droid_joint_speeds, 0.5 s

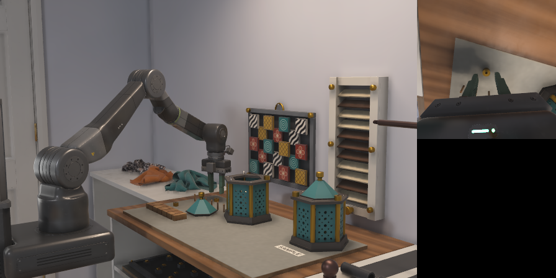R joints -20 64 51 0 65 -1, 713 172 878, 0 0 -100, 37 -93 0, 38. Torso joints 484. Base. Camera -364 -1486 1325, 53 84 -12, 85 -53 -1

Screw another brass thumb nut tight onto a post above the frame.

[0.00, 0.07, 0.02, 0.01, -0.09, -0.17, 0.66, 0.000, 0.000, 0.000, 0.000]
